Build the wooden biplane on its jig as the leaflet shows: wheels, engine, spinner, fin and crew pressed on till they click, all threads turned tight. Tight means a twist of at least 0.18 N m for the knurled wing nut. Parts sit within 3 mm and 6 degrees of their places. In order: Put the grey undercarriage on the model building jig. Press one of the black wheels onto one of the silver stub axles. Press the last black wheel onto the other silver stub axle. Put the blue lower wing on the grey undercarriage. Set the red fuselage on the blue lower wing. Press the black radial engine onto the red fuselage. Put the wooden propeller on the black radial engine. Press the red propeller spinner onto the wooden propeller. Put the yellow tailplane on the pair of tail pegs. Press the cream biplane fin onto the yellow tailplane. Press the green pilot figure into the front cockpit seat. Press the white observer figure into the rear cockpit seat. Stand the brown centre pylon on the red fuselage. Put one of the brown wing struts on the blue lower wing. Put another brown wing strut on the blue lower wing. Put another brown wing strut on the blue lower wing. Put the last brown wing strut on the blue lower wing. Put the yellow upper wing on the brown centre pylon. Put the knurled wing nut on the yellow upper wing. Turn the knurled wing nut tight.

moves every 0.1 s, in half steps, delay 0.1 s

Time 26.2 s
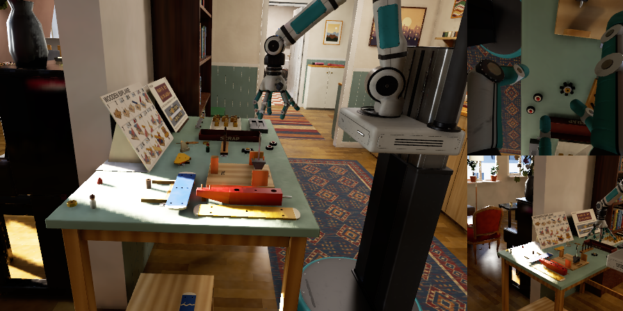C520 R542568560503600499430503571080t500452646i607465634m528539646r472539646l389464631e617444534

R541568599500454502500
R537584587502458502500
R532592577502462504500
R528590567502468502500
R524584555502474502500
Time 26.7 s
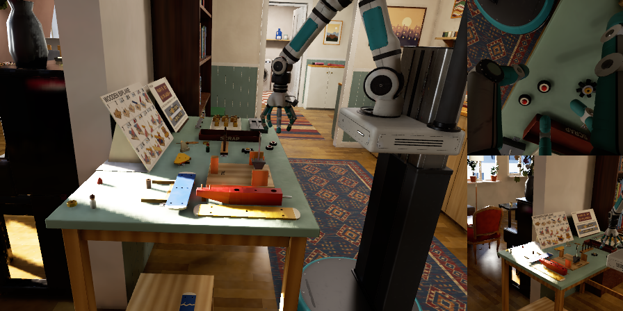C520 R552589584501600499408501538080t500452646i607465634m528539646r472539646l389464631e607448546

R515566534502484502500
R508546514
R502522502
hold
R502500498
